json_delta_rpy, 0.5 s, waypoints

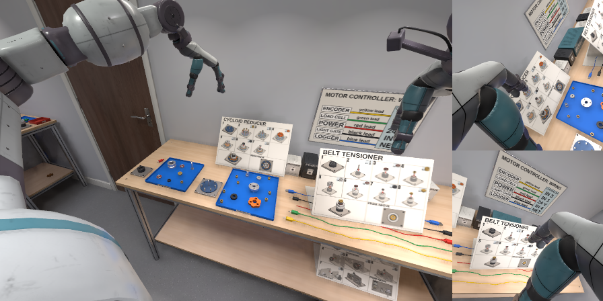R 694 0 482, 0 0 -100, 100 0 0, 119, tips 21 -13 152, 30 130 154, 6 130 155. L 636 590 502, -2 3 -100, -98 22 2, 119, tips 21 14 152, 34 -130 154, 9 -130 154. Camera 153 59 666, 64 56 -53, 66 -75 0

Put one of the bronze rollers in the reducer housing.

{"right": {"position": {"x": 0.2, "y": -0.1, "z": 0.4}}, "left": {"position": {"x": 90.1, "y": -34.6, "z": -136.9}, "rotation": {"roll": -1.6, "pitch": -2.2, "yaw": -19.6}, "thumb": {"thumb_x": 0.0, "thumb_y": -0.2, "thumb_z": 0.1}, "index": {"index_x": 0.1, "index_y": 0.0, "index_z": 0.2}, "middle": {"middle_x": 0.1, "middle_y": 0.0, "middle_z": 0.0}}}
